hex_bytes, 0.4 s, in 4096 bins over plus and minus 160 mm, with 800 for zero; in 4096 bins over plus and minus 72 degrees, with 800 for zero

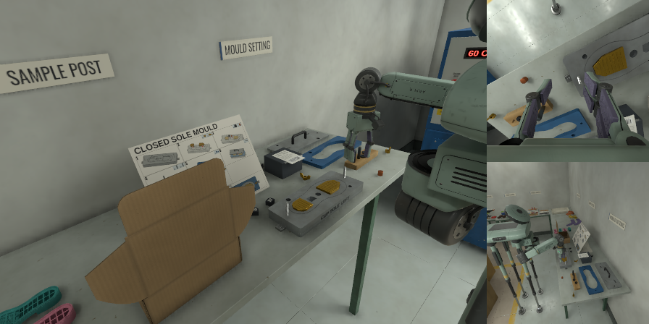R 363 396 799, -1 100 0, -98 -1 -22, 56. Base. Camera 531, -4 44 90, 100 9 0

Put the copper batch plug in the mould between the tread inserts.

68636796D8097FAA79BCF800800800
